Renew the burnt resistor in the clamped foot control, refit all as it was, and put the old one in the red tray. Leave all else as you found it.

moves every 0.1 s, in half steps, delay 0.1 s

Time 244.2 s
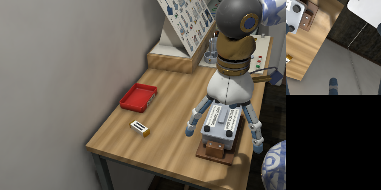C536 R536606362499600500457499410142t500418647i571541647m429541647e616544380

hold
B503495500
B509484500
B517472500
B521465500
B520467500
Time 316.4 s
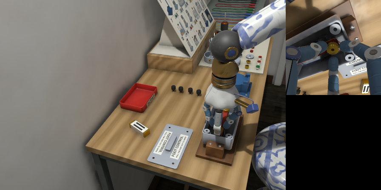C536 R542637395499600500400499507024t500480647i518510646m482510646e617543399

R500500500500610500500
R500500502500610500500
R500500502500610502500
R500498500500608502500
R500498500498610500500
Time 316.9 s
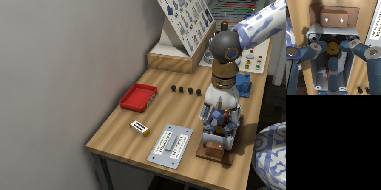C536 R542637395499600500457499590024t500480647i518510646m482510646e617543398

R500500500498608500500
R500500500500608500500
R500500498500610500500
R500500500500610500500
R500500502500610500500
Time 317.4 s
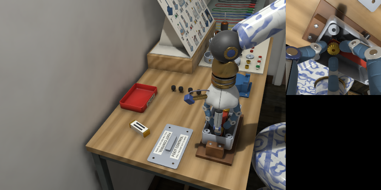C536 R542637395499600500556501583024t500480647i518510646m482510646e617543398

R500502500502608500500
R500506500502596500500
R500508500500578502500
R500504500500544502500
R500502500500516500500
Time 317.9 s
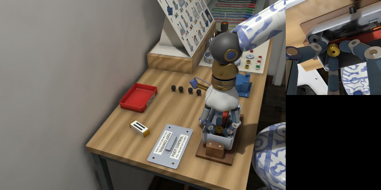C536 R542638395499600500598501520024t500480647i518510646m483511646e617543398

hold
R500500500
Rt500502500i498499500m501498500
Rt500505500i496498500m503497500
hold
Rt500502500i496498500m499500500
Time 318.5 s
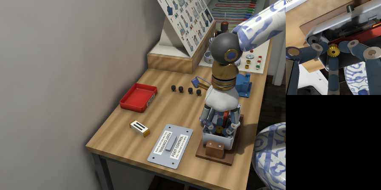C536 R542638395499600500598501518020t500483647i516509647m484509647e617543398

R500500500500494500500t500503498i497498498m503498498
R500500500500470500500t500506497i493496496m508495496
R500500500500440500500t500505497
R500500500500416500500i495496497m507497497
R500500500500404500500t500505498i494496497m508497497
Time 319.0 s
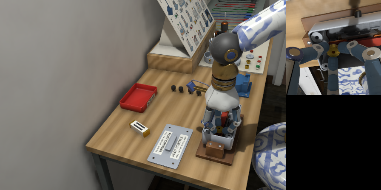C536 R542638395499600500583501556018t500483646i514509646m484509646e617543398

R500500500500400500500t500506497i493495496m509496496
R500500500500398500500t500507497i492495496m510495496
R500500500500396500500
R500500500500396500500
R500500500502398500500
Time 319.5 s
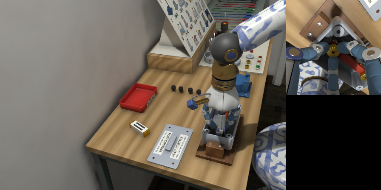C536 R542638395499600500500500600018t500483646i514508646m485509646e617543398

R500500500502398500500
R500500502500398498500
R500500502500398498500
R500500502500398500500
R500500502500398500500
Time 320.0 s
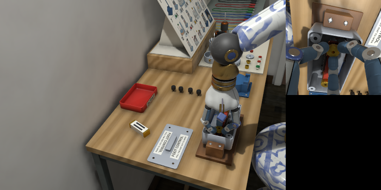C536 R542638395499600500417499556018t500483646i515508646m485508646e617543399

R500500500500396500500
R500500500500398500500
R500500502502398500500
R498500502502398498500
R498500500500396498500
